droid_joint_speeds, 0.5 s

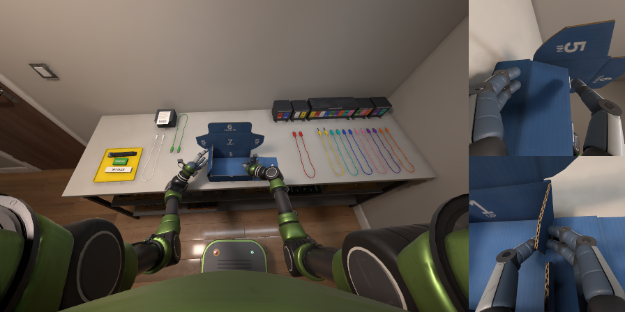R joints -5 -1 81 62 -51 43, 596 -90 829, 73 12 -67, 11 -99 -6, 0, tips 0 -9 145, 12 9 147, -12 5 144. L joints 15 2 61 132 -81 38, 586 159 919, 80 -58 -15, 1 -23 97, 81, tips 0 48 146, 12 -49 147, -12 -50 147. Torso joints 704. Base. Head 0 58. Camera 101 0 1696, 53 0 -85, 0 -100 0

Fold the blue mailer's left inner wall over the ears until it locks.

[0.00, 0.00, -0.01, 0.01, 0.00, -0.01, 1.00, 0.000, 0.000, 0.000, 0.000, 0.000, 0.000, 0.000, 0.000, 0.000, -0.01, 0.02, -0.05, -0.09, 0.02, -0.10, 0.44, 0.000, -0.002, -0.001, 0.000, 0.008, -0.001, 0.000, 0.007, 0.000, 0.000, 0.000, 0.000, 0.000, 0.00, 0.00]
